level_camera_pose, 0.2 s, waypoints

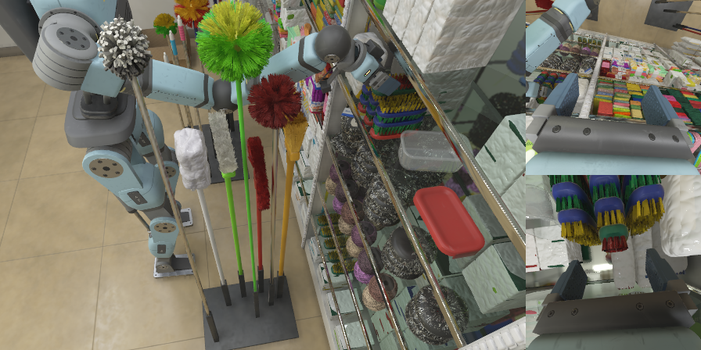R 283 561 715, 79 59 17, -23 3 97, 88. L -24 345 965, 0 100 0, -17 0 99, 94. Camera 1973, 0 80 60, 100 0 0
R571640429579559517477503597088 L494586491500600500483500599094

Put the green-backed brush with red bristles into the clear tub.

R574645431584553513485500599088
